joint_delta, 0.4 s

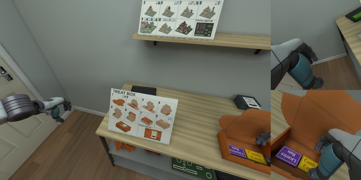R joints 87 116 -109 120 47 -31 50, 336 -676 112, 0 0 -100, 93 -36 0, 66, tips 22 15 153, 30 101 155, 6 102 154. L joints 91 89 -101 128 43 -47 58, 531 424 175, 6 0 -100, -100 0 -6, 60, tips 21 -18 153, 30 -98 154, 6 -98 154. Torso joints 556. Base. Camera 129 0 705, 76 -1 -65, -1 -100 0

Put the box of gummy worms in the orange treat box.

R543449497610436351622502t500498500i500501500m500501500 L500500500500500500500501t500501500i500500500m500500500 B500500500
